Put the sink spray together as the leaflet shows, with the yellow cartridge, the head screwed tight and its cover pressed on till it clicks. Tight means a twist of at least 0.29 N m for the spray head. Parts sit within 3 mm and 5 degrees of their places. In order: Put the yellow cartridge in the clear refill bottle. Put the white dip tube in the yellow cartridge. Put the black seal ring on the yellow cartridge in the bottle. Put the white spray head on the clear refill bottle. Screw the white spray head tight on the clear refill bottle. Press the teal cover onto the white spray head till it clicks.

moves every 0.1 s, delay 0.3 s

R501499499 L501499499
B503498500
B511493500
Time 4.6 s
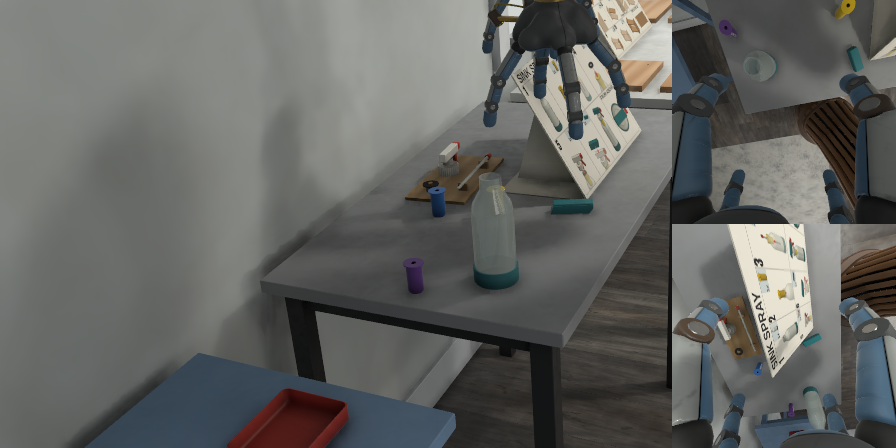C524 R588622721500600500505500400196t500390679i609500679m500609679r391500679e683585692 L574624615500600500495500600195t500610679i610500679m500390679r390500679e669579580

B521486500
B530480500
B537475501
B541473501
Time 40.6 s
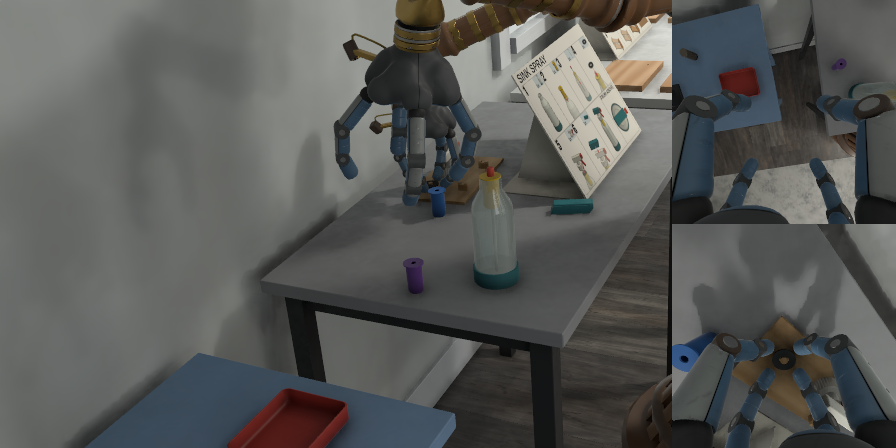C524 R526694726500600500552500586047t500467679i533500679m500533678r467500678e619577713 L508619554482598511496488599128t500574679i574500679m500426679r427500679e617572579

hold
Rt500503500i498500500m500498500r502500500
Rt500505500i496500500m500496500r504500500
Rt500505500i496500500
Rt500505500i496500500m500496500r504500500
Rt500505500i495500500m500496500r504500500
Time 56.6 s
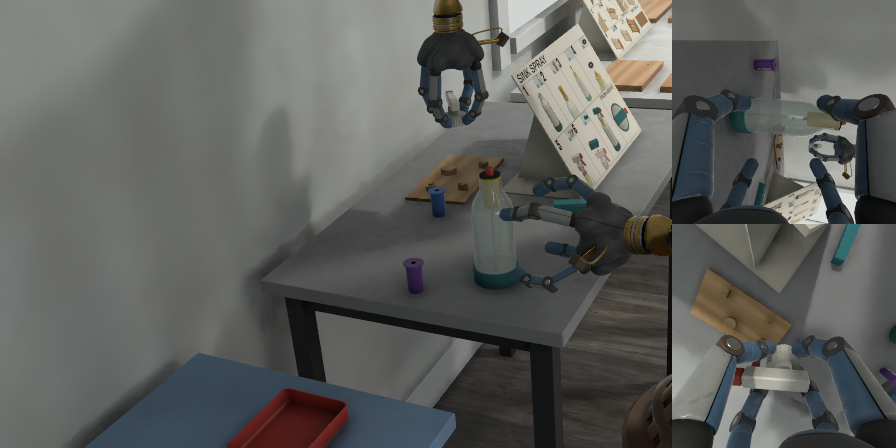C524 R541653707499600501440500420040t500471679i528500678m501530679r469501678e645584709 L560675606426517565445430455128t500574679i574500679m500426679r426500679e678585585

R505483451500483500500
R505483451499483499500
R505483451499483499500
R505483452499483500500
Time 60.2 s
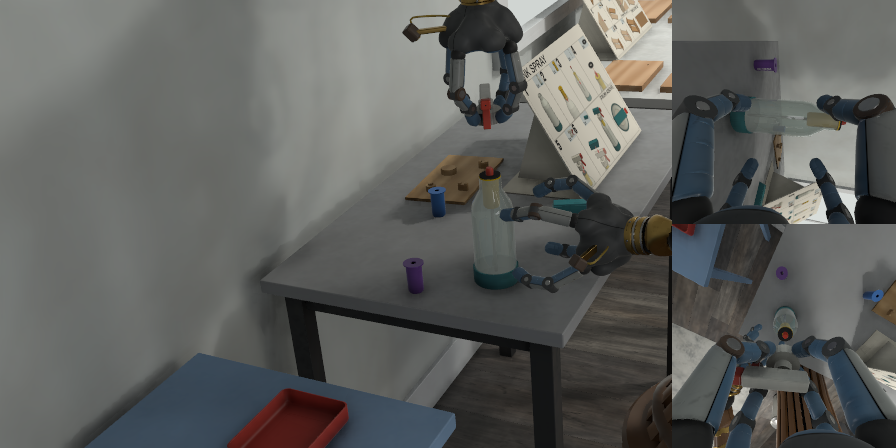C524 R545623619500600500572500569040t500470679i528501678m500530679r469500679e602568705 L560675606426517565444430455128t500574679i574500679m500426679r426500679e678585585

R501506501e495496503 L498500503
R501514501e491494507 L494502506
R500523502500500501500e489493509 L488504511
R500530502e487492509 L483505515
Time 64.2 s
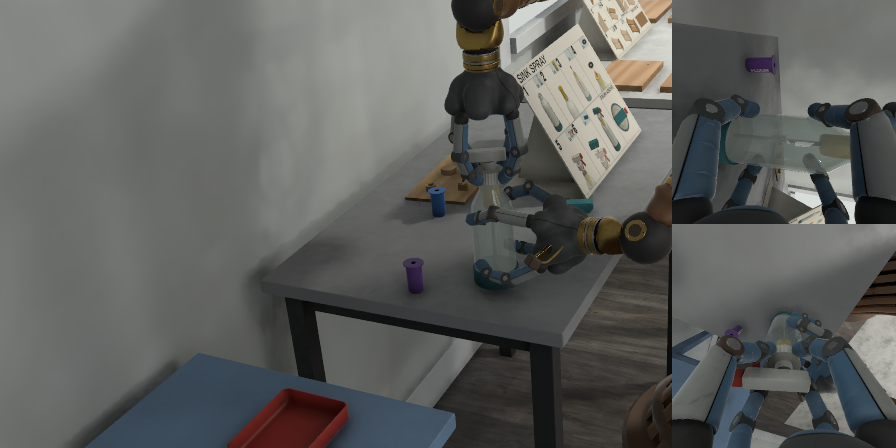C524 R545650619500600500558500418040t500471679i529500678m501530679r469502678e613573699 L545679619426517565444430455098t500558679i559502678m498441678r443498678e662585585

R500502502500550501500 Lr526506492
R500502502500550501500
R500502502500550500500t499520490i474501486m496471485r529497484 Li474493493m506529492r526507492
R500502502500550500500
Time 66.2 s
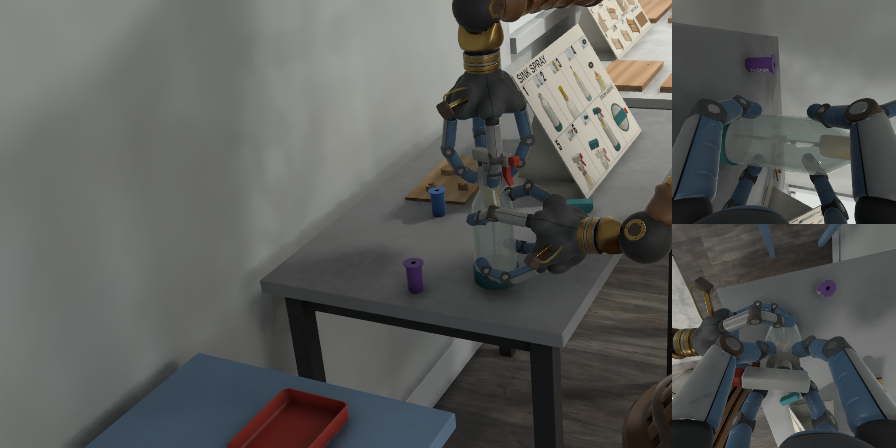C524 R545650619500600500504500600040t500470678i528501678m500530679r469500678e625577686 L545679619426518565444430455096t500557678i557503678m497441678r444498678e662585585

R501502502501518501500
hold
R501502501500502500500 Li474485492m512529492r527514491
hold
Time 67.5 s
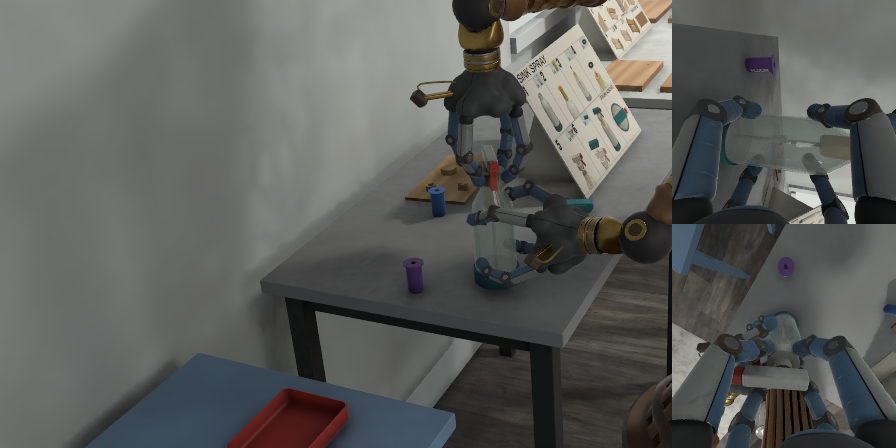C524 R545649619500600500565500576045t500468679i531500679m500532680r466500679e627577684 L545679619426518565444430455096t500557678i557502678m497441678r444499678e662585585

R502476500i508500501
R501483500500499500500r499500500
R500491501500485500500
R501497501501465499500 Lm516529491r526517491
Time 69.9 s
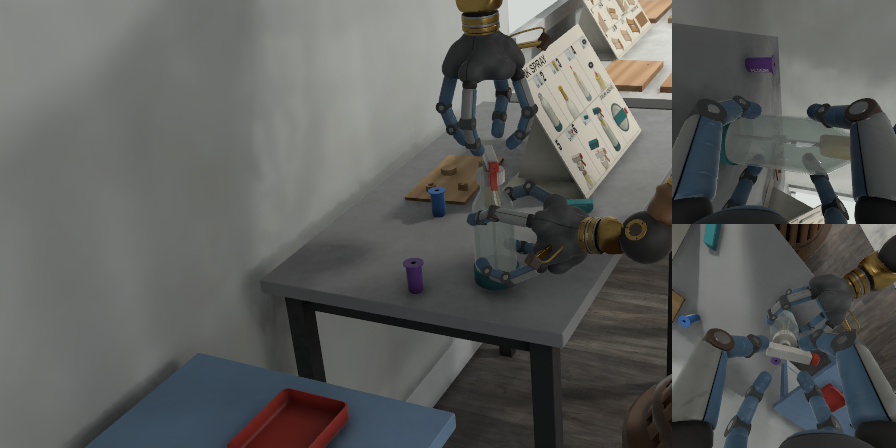C524 R546635619500600500457500410064t500458678i541500679m500542679r458500678e617575695 L546679619426517565445430455096t500557678i557502678m498441678r444499678e662586585

R501499501500449500500
R501499502500449500500
R501499501500449500500
R501499501500449500500
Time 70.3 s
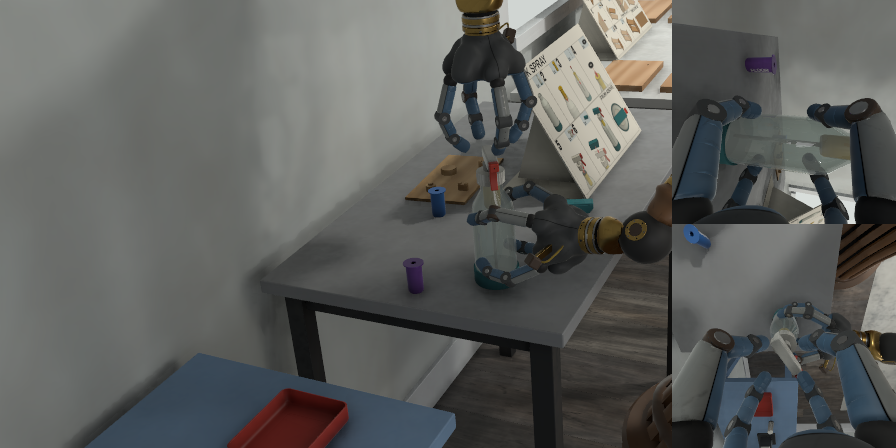C524 R545635619499600500532500405064t500458678i541500679m500542679r458500678e613573699 L546679619426517565445430455096t500557678i557502678m498441678r444499678e662585585

R501499501500449500500
R501499501500449500500
R501499501500449500500e479487511
R501499501500449499500
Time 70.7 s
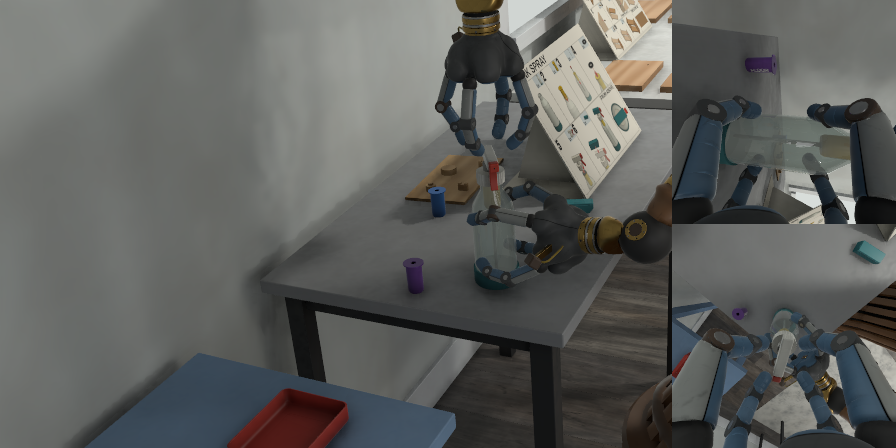C524 R546635619499600500590501457064t500458678i541500679m500542679r458500678e608571703 L546679619426518564445430455096t500557678i557502678m498441678r444499678e662585585

R501499501500450499500
R501499501500458500500
R501499501500469500500
R501503501500483500500
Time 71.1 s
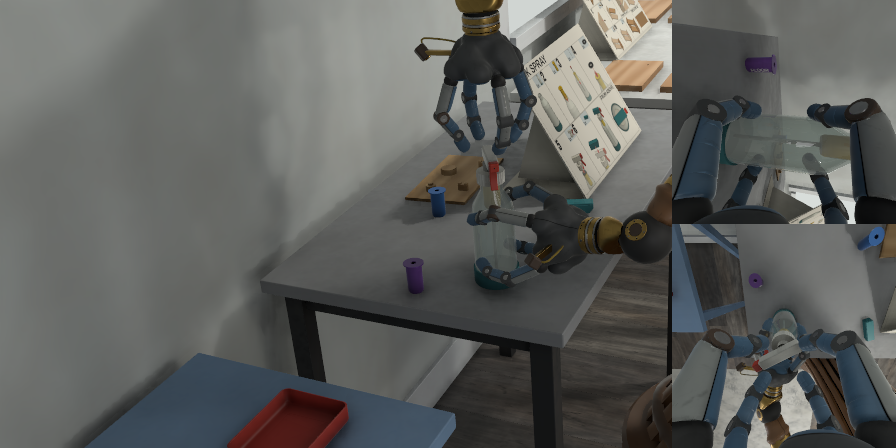C524 R546635619500600500594500534064t500458678i542500679m500542679r458500678e600566708 L546679619426518564445430455096t500557678i557502678m498441678r444499678e662585585

R501508500
R501516500499499499500
R501522501
R501524501
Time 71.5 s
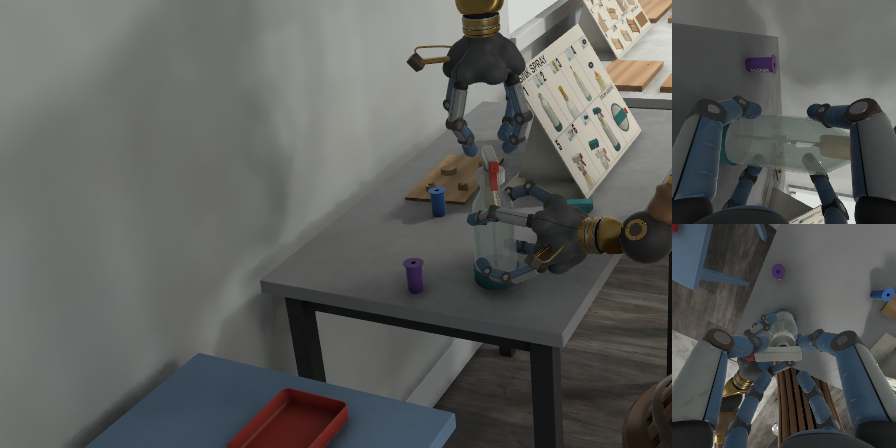C524 R546636619499600501573500568064t500458678i542500679m500542679r458500678e594562711 L546679619426518564445430455096t500557678i557502678m498441678r444499678e662585585

R501523501
R501517501
R501510500
R501504500500500501500
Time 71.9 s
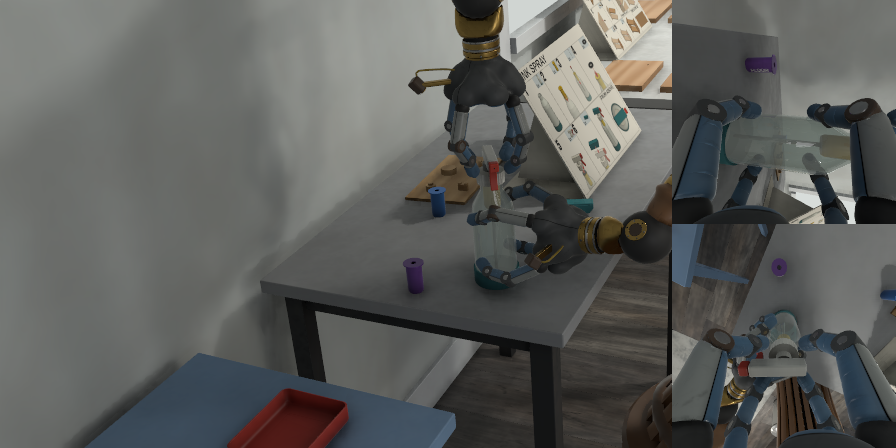C524 R546646619501600500573499568064t500458678i541500679m500542679r458500678e596563710 L546679619426518564445430455096t500557678i557502678m498441678r444499678e662585585

hold
hold
hold
Rt500503500i496500500m500496500r503500500
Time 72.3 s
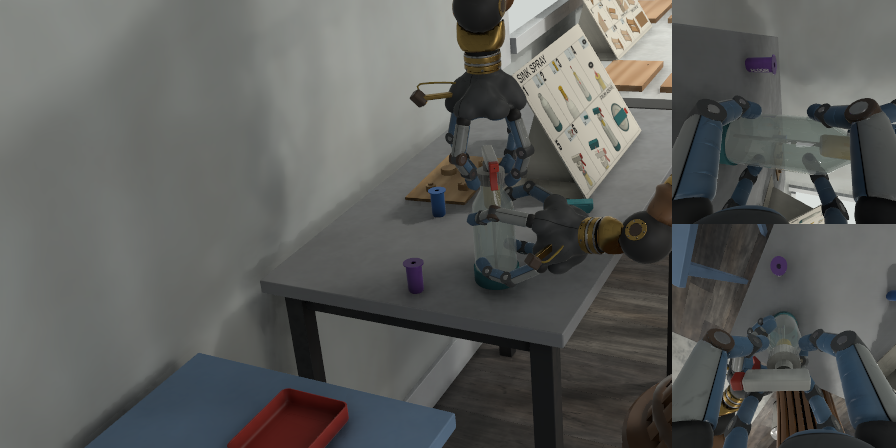C524 R546650619500600500573500568064t500458678i541500679m500542679r458500678e597564708 L546679619426518564445430455096t500557678i557502678m498441678r444499678e662585585

Rt500504500i495500500m500495500r504500500
Rm500495500
Rt500504500i495500500m500495500r504500500
Rt500504500i495500500m500495500r504500500
Rt500504500i495500500m500495500r504500500
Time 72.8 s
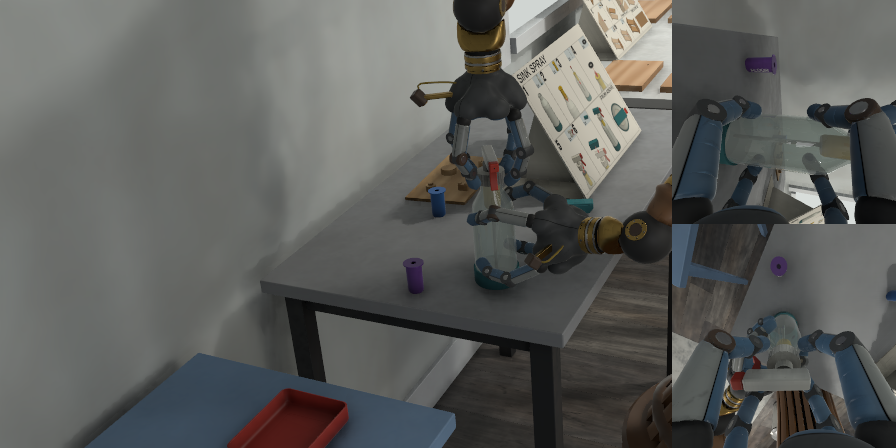C524 R546650619500600500573500568059t500460678i539500679m500539679r460500678e597564708 L546679619426518564445430455096t500557678i557502678m498441678r444499678e662585585

Rt500504500i495500500m500495500r504500500
Rt500504501i495500500m500495500r504500501
Rt500504501i495500500m500494500r504500501
Rt500505500i500500499m500500499r505500500
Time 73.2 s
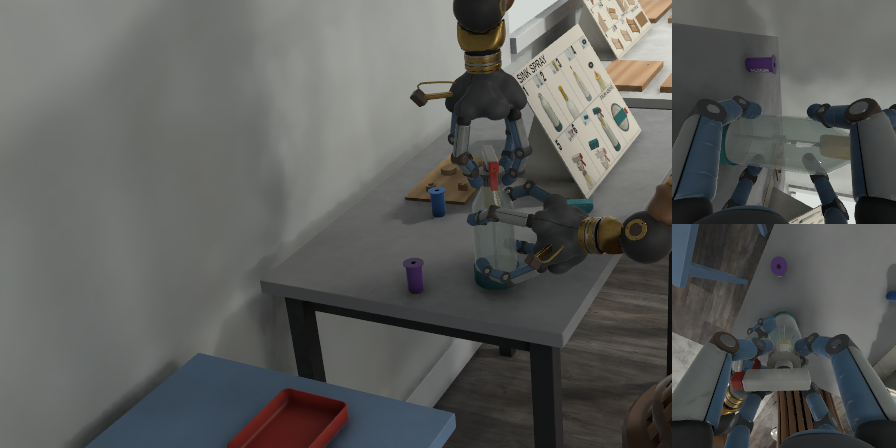C524 R546650619500600500573500568049t500465678i533500679m500534679r465500678e597564708 L546679619426518564445430455096t500557678i557502678m498441678r444499678e662585585

R501500501t500502499i496500498m500496498r503500498
Rt500510495i484500493m500484492r514500493
Rt500515492i476500489m500476488r521499489
Rt500516492i476500488m500475488r523499489
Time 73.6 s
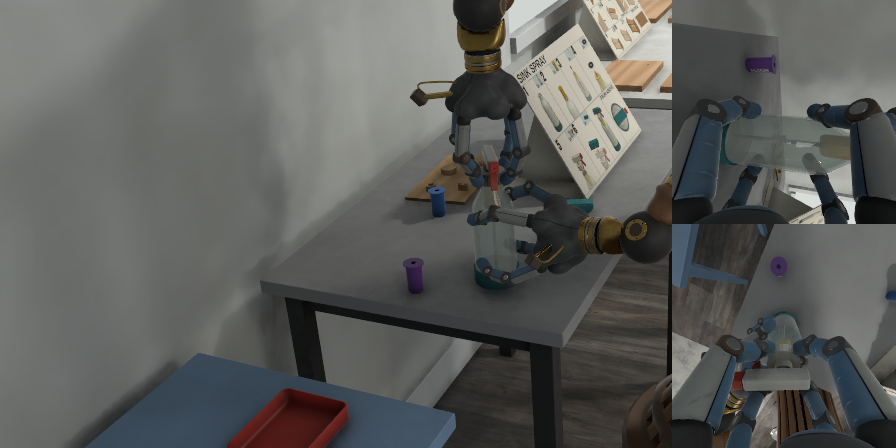C524 R546650619500600500573500568043t500469680i531500679m500532680r468501680e597564708 L546679619426518564445430455096t500557678i557502678m498441678r444499678e662585585

R501499501500507500500t500517491i474500486m500473486r525500487
R501499501500527500500t500519490i472500484m500470484r528500485
R501499501500544500500i471500484
R502499500500551500500 Lt499481495i474482492m518529491r527517491
R502499500500552501500
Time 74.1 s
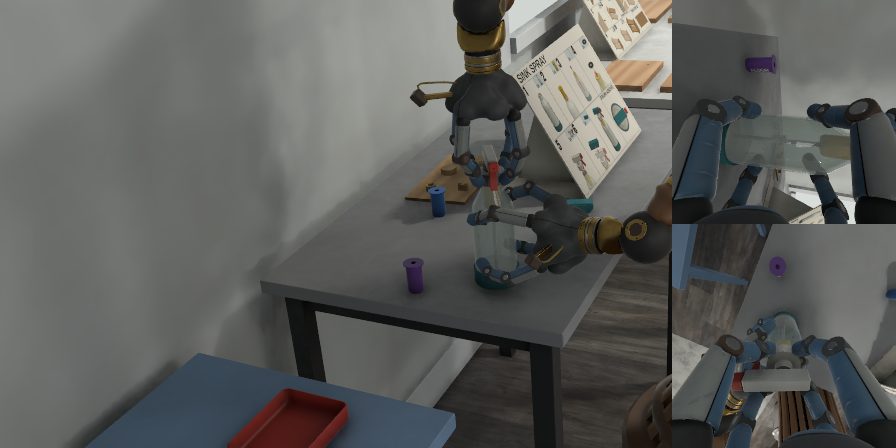C524 R546650619500600500576500565040t500470679i529500679m500530679r469500678e597564708 L546679619426518565444430455096t500557678i557502678m498441678r444499678e662585585

R501499501500551501500 Lt499480495
R501499501500551501500
R501499501500552500500 Lt499480495i474482491
R501499500500552500500 Lt499480494
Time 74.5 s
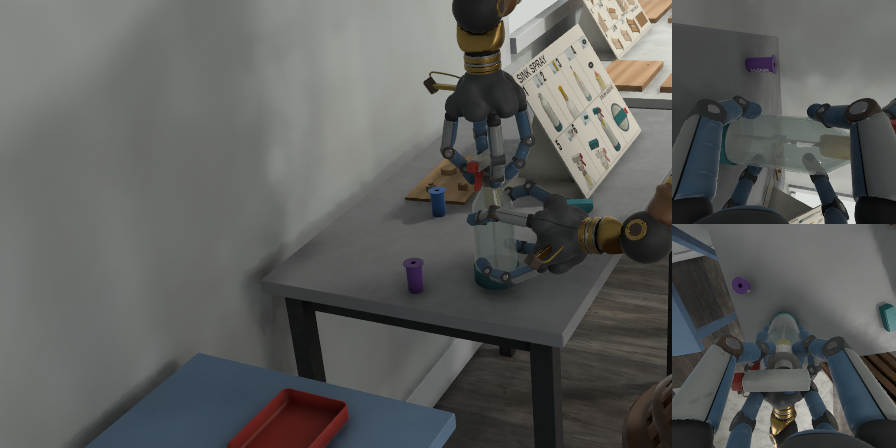C524 R546651619500600500600500497040t500470678i529500678m500529679r470501678e605569704 L546679619426518565444430455096t500557678i558502678m498441678r444499678e662585585

R501500500500551501500 Lt499480494
R501500501500551501500 Lt499480494
R501500501500550501500 Lt499480494
R501500501500549500500 Lt499480494
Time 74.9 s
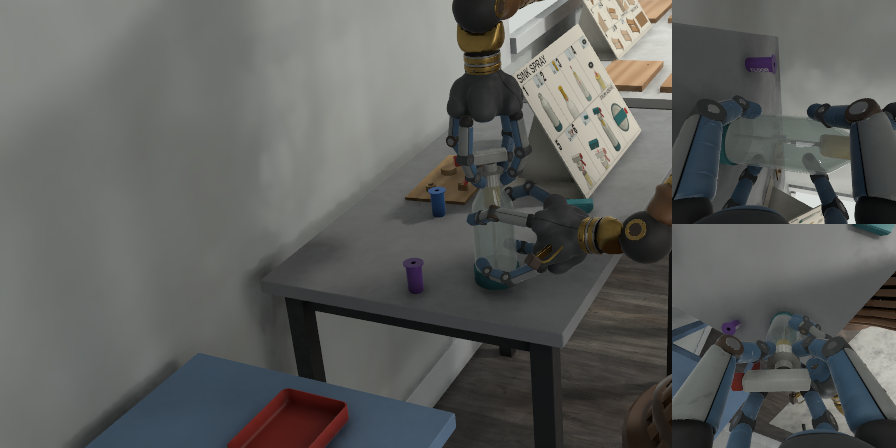C524 R546651619501600500568500426040t500470678i529500678m500529679r470501678e611572700 L545679619426518565444430455096t500557678i558502678m498441678r444499678e662585585

R500500501500549500500 Lt499480494
R500500501500549501500 Lt499480495
R501500501500549501500 Lt499480494
R501500501500549500500 Lt499480494
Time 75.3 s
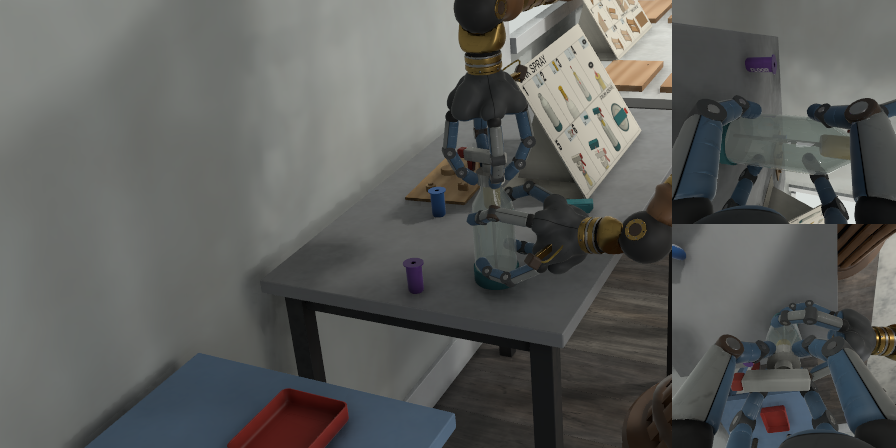C524 R546651619500600500497500400040t500470678i529500678m500529679r470501678e615574696 L546679619426518565444430455096t500557678i558502678m498441678r444499678e662585585

R501500501500549500500 Lt499480494
R501500501500549501500e502501497 Lt499480495
R501500501500549501500i471502484 Lt499480495
R501500501500549500500 Lt499480494
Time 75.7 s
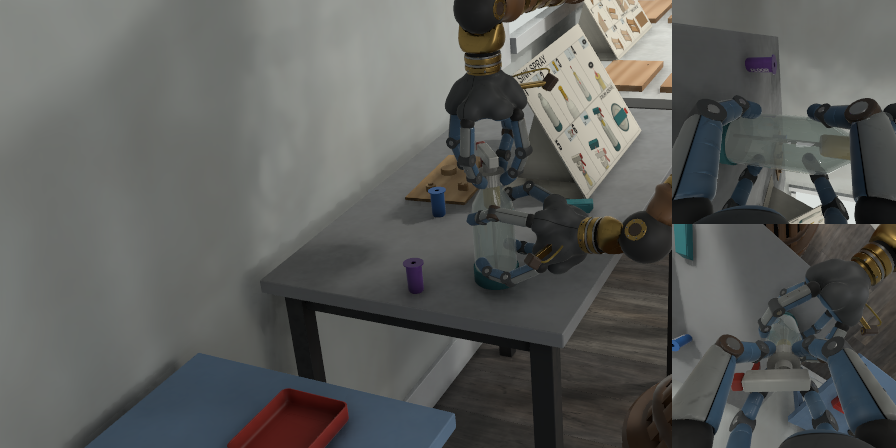C524 R546651619500600500429500430040t500470678i529500678m501529679r470501678e619575693 L545679619426518565444430455096t500557678i558502678m498441678r444499678e662585585

R501500501500549500500 Lt499480494
R501500501500549501500 Lt499480494
R501500501500549501500 Lt499480495
R501500501500549500500 Lt499480495
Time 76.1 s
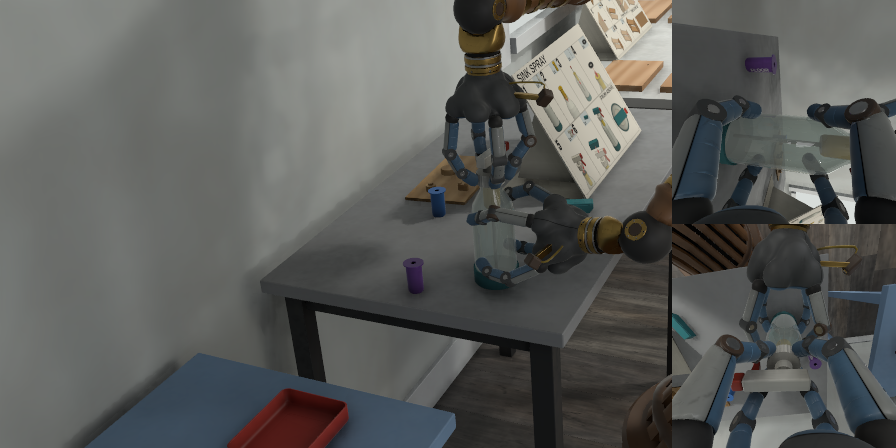C524 R546651619500600500400500499040t500470678i529500678m500529679r470501678e621576691 L546679619426518565444430455096t500557678i558502678m498441678r444499678e662585585

R501500502500548500500 Lt499480494
R501500501500548500500 Lt499480494
R502501501500549501500 Lt499480494
R502501501500549501500 Lt499480495
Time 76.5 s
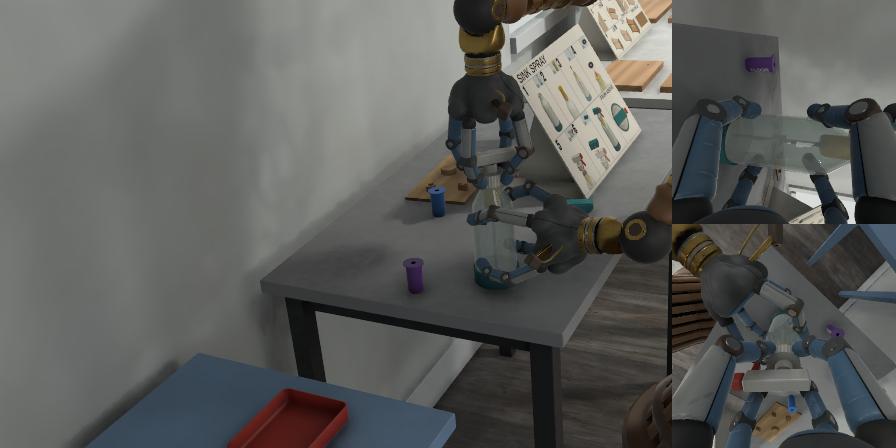C524 R545651619500600500427500568040t500470678i529500678m500529679r470501678e623576689 L546679619426518565444430455096t500557678i558502678m498441678r444499678e662585585

R502500501500549500500 Lt499480495
R501501501500549500500 Lt499480495
R501501501500546500500 Lt499480495
R501501501500536500500 Lt499480494
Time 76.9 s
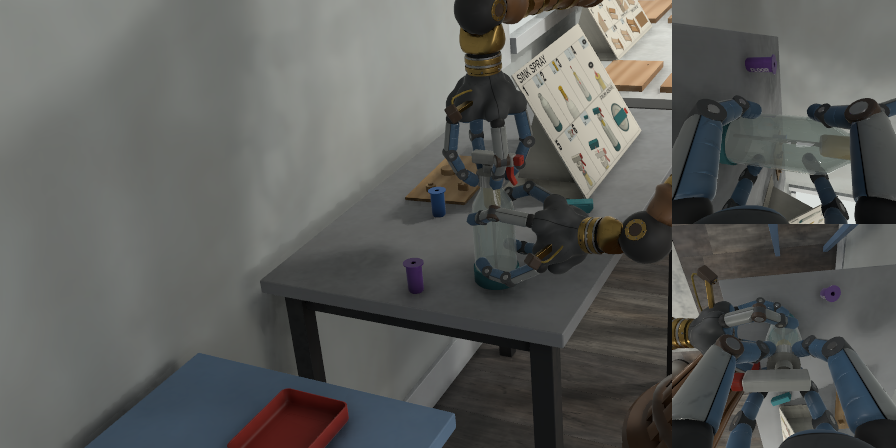C524 R546651619500600500493500600040t500471678i529500678m500530679r470501678e625577687 L546679619426518565444430455096t500557678i558502678m498441678r444499678e662585585

R501501501500524500500 Lt499480494
R501500501500511501500 Lt499480494
Lt499480495
R501501501500500500500 Lt499480495
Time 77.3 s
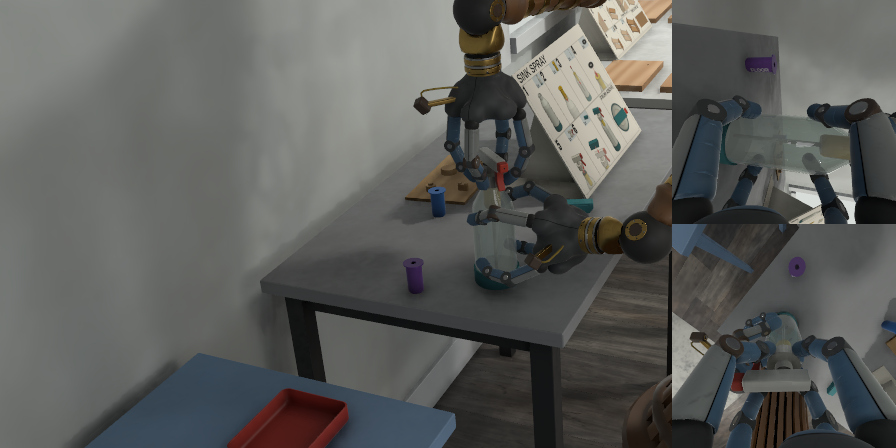C524 R546651619500600500557500582040t500471678i529500678m500530679r470501678e626577685 L546679619426518565444430455096t500557678i558502678m498441678r444499678e662585585

Lt499480495
Lt499480494
Rt500513494i481501491m500480491r519500492 Lt499480494
R501500501t500503498i495500498m500495498r505500498 Lt499480494
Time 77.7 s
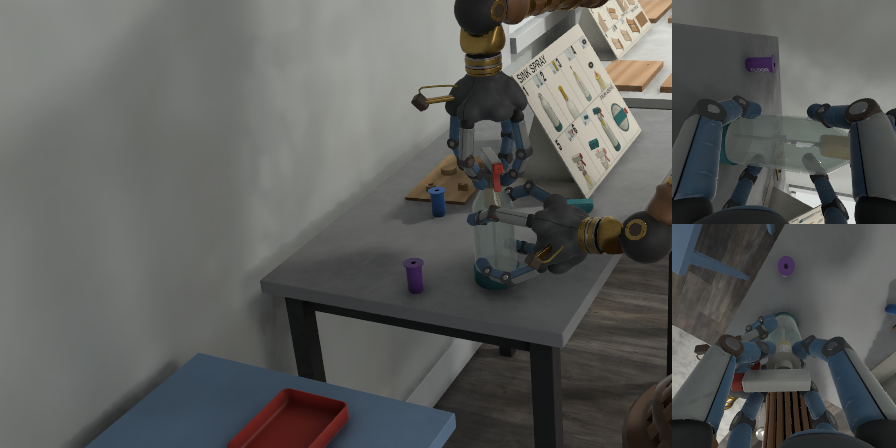C524 R546651619500600500565500576040t500471678i529500678m500530679r470501678e627577685 L546679619426518565444430455096t500557678i558502678m498441678r444499678e662585585

Rt500499500i501500500m500501500r499500500 Lt499480495
Rt500499500i501500500m500501500r499500500 Lt499480495
Rt500499500i501500500m500502500r498500500 Lt499480495
Rt500498500i502500500m500502500r498500500 Lt499480494
Rt500493500i508500500m500508500r493500500 Lt499480494
Rt500489500i512500500m500510500r491500500 Lt499480494
Rt500492500i509500500m500508500r493500500 Lt499480495
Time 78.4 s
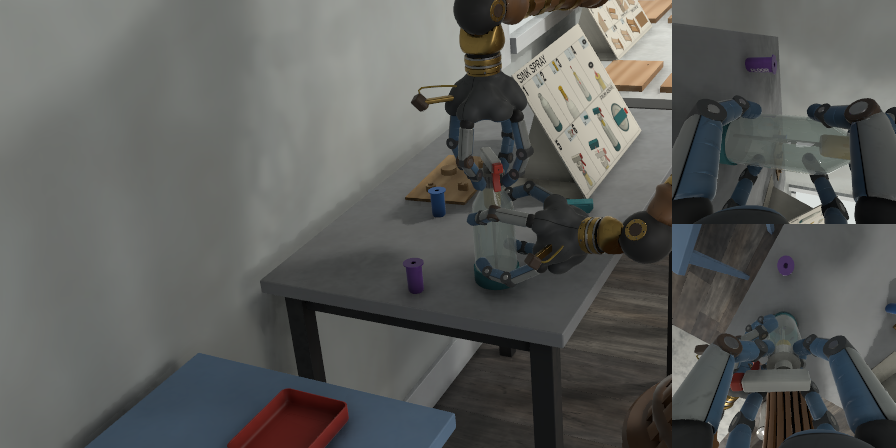C524 R546651619500600501565500576045t500468679i531500679m500532679r467500679e627577685 L546679619426518565444430455096t500557678i558502678m498441678r444499678e662585585

Rt500497500 Lt499480495
Ri501500500 Lt499480495
Lt499480494
R501498500 Lt499480494
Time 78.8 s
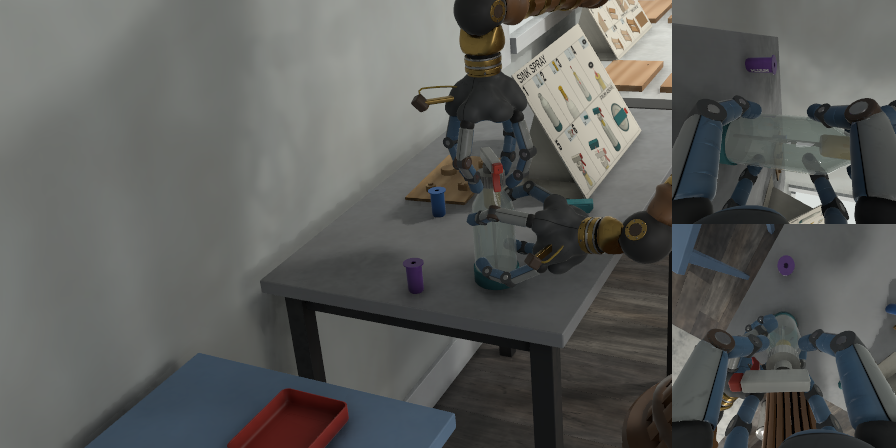C524 R546652619500600501565500576064t500458679i542500679m500541679r459500679e627577685 L546679619426518564444430455096t500557678i558502678m498441678r444499678e662585585

R501495501 Lt499480494
R501491501 Lt499480495
R501484501 Lt499480495
R501477501 Lt499480495
R501473501 Lt499480494
R501474501 Lt499480494
